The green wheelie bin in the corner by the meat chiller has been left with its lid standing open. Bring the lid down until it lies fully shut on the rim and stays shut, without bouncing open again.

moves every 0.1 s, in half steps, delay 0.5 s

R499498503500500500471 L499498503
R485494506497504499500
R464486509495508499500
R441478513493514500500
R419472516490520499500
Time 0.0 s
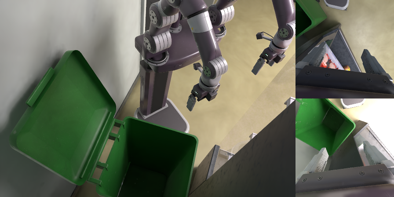C558 R564708377500600501585500552094e534614426 L644708426500600499585500553094e614613476

R407468519487524498500
R403466519487526498500
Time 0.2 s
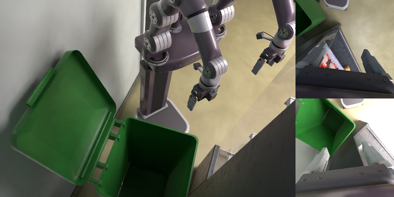C558 R563708377500600500586500551065e533613427 L645708426500600499585500553094e614613476

R400468518488526500500
R400468518488526500500e484494573
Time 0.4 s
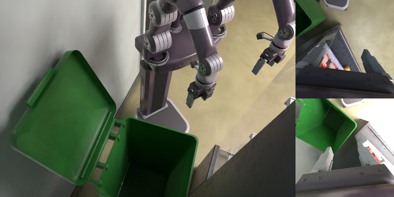C558 R557706378501600497589501546065e529612432 L645708426500600499585500553094e614613476

R400468518487526501500e496498569
R400470518488526503500
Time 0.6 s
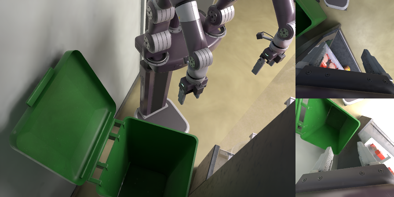C558 R547702380502600492592501538065e524610440 L644708426500600499585500553094e614613476

R398472519489526502500
R397472518488526500500
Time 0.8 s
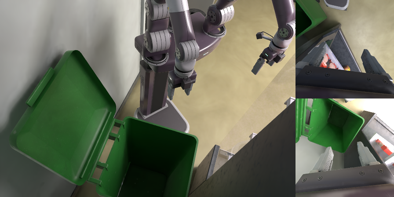C558 R536699382502599487596502529065e520610448 L644708426500600499585500553094e614613476

R399474517487528501500
R398474515487528501500
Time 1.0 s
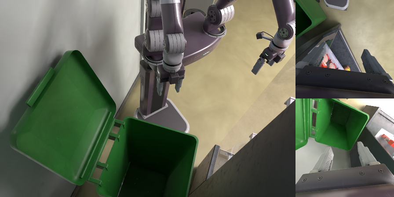C558 R525696384502598482598502519065e520609456 L644708426500600499585500553094e615613475

R398476515489526502500
R398476515489526502500
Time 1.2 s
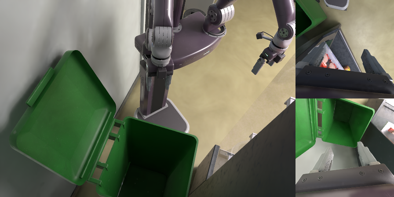C558 R514693386500597477600502510065e522610462 L644708426500600499585500553094e615613475

R399478517488528500500
R397478518488528500500
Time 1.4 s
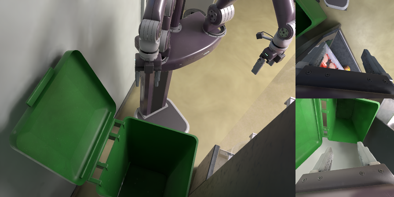C558 R503690388499596472600501499065e526610464 L644708426500600499585500553094e615613475

R396478516488526500500
R398480515487526501500
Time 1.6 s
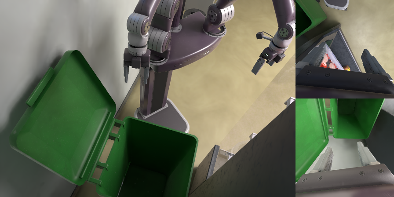C558 R495688389497595469600500492065e528610464 L644708426500600499585500553094e615613475

R400482514487528501500
R400482514488528500500
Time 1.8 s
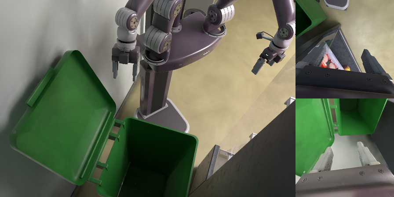C558 R482685391494593464598499480065e531609458 L644708426500600499585500553094e615613475

R400482514488528500500
R400484514487528501500
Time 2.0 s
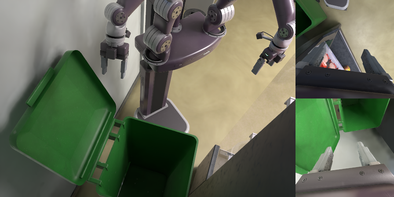C558 R473683392492592461596497472065e530609456 L644708426500600499585500553094e615613475

R400484514487526501500
R400484514488526500500
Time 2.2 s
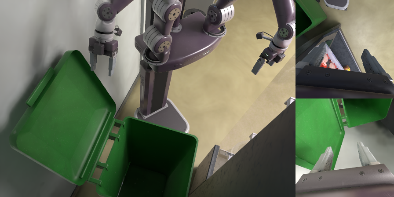C558 R459680394487589457592494461065e525608450 L644708426500600499585500553094e615613475

R404486514487526498500
R408488513487526501500
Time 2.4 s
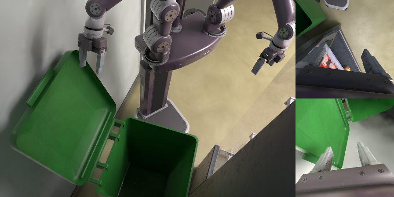C558 R449678395483587454587492452065e519608447 L644708426500600499585500553094e615613475

R423490510489522502500
R442492508491516501500
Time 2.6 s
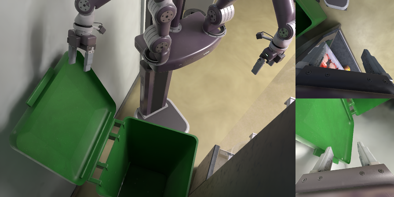C558 R438677397479585452582489444065e512609445 L644708426500600499585500553094e615613475

R466494506494510501500
R488496503
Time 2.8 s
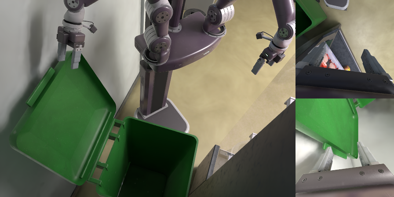C558 R429675398476584451578486439065e509609444 L644708426500600499585500553094e615613475

hold
R503498501500502500500
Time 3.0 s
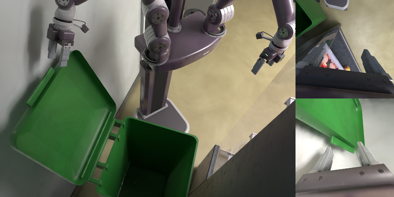C558 R420674399472581449572483433065e502610444 L644708426500600499585500553094e615613475

hold
hold
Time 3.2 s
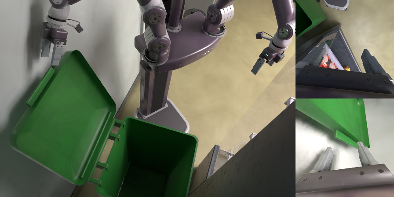C558 R414674400470580448569480430065e498611443 L644708426500600499585500553094e615613475

hold
hold
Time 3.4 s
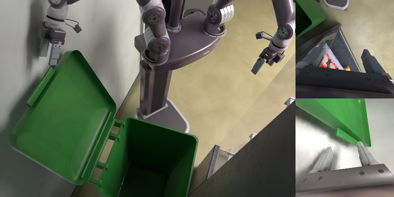C558 R413674400469580448568480429065e497612443 L644708426500600499585500553094e615613475

hold
R504496502
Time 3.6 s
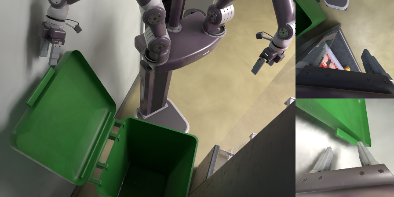C558 R413674400469580448568480429065e497612443 L644708426500600499585500553094e615613475

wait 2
R503504501
R505526497
R505548493
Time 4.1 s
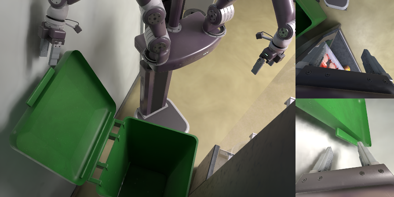C558 R413674400469580448567480429065e497612443 L644708426500600499585500553094e615613475

R498550480
R494542469
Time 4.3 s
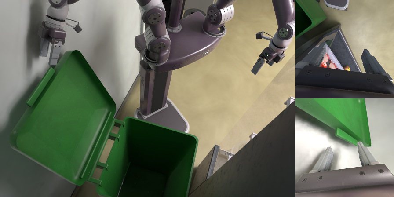C558 R413673400469580448568480429065e497612443 L644708426500600499585500553094e615613475

R493528467
R494514469500500500476
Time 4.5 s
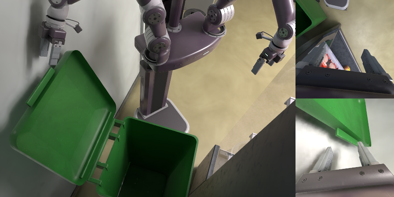C558 R414675400469580448567480429065e497612443 L644708426500600499585500553094e615613475

R498506485
R506504499
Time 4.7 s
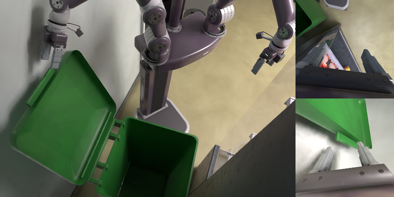C558 R414679399469580448567480429065e496612443 L644708426500600499585500553094e615613475

L503500501
hold
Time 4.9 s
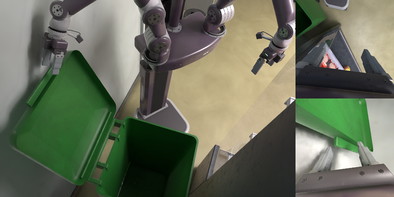C558 R413685394469580448567480429065e492614440 L644708426500600499585500553094e615613475

hold
R516496500502498503500
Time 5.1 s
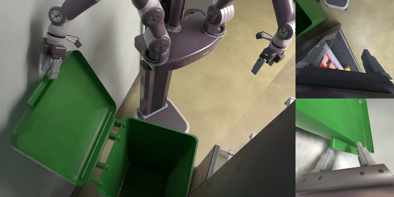C558 R411686392469580449567481429044e491614439 L644708426500600499585500553094e615613475

R528492496504496507497
R543486491507492505500
